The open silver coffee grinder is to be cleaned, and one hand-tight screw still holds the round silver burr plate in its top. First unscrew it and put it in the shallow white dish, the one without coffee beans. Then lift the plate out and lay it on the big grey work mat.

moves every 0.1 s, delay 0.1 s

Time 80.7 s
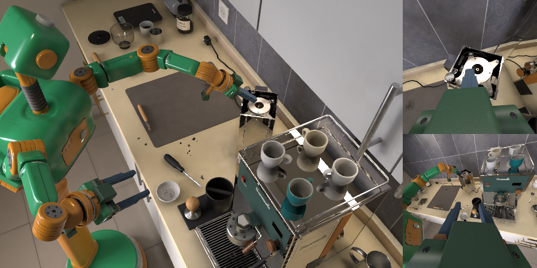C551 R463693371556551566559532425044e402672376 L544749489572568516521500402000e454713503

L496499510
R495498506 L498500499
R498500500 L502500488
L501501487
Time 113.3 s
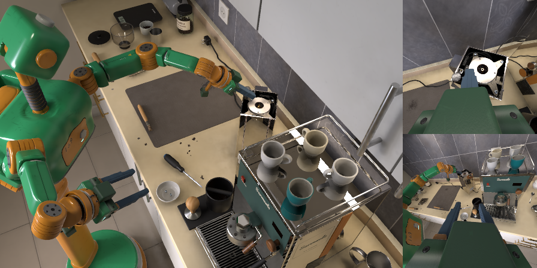C551 R462693372556551566559531425044e402672376 L543748492571568516522500402000e453713505

L503500484
L500500487
L496500495
L495500500
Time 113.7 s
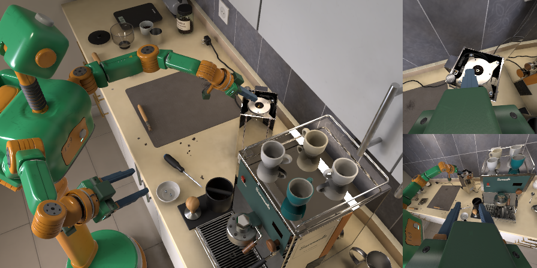C551 R462693372556551566559532425044e402672376 L544748488571568516522500402000e455712501

hold
hold
hold
L499499504
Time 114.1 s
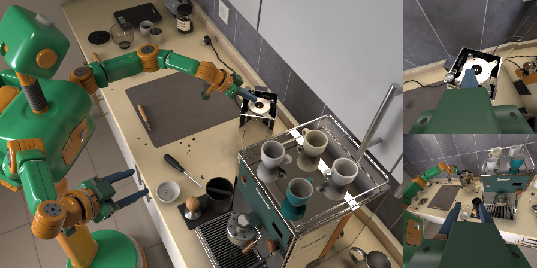C551 R462693372556551565559532425044e402672376 L544749488572568516522500402000e455713502

L501499506500499501515
L500499505500500500500
L499501503
hold
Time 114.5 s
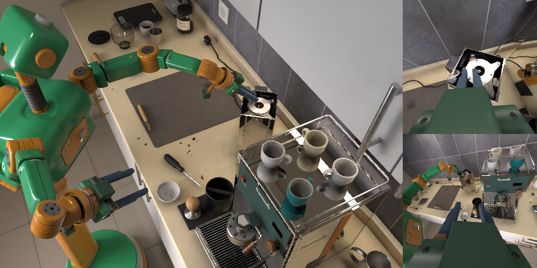C551 R462693372556551566559531425044e402672376 L544748490571568516522500402015e455712502

L497501500
L495500499
L494500500
L494500499
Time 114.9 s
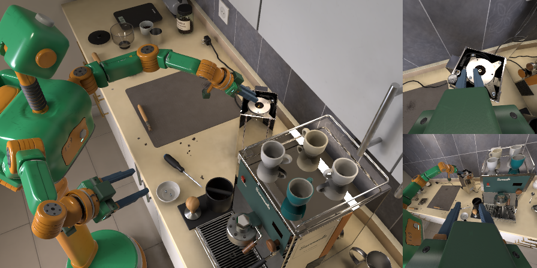C551 R462693372556551566559532425044e402672376 L544749490571568516522500402015e454713503

L493501499
hold
hold
L498500499
